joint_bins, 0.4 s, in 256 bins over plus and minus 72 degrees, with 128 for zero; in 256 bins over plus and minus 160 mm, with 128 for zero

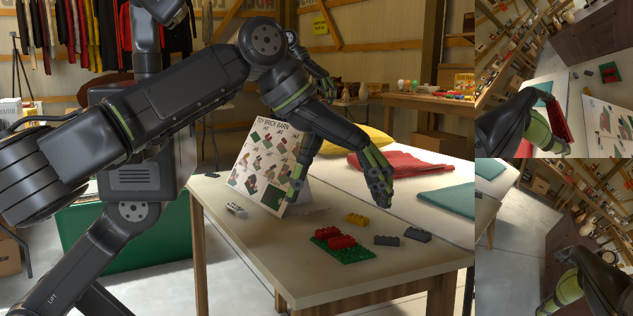R joints 91 94 -62 122 -92 82 -151, 378 -400 309, 0 0 -100, 100 0 0, 96, tips 15 -12 123, 21 106 124, 4 106 125, -13 107 122, -28 104 102. L joints 104 80 -74 84 107 -87 -25, 446 458 349, 1 0 -100, -84 55 -1, 90, tips 15 5 125, 23 -100 126, 6 -100 125, -11 -43 56, -22 -42 51. Torso joints 353. Base. Camera 286 -959 496, -7 97 -23, 100 6 -3

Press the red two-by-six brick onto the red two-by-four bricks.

128 127 128 129 128 129 129 255 128 128 128 128 128 128 128 128 128 128 128 128 128 128 128 128 128 128 127 128 128 127 200 128 128 128 128 128 128 128 128 128 128 128 128 128 128 128 128 133 68 118
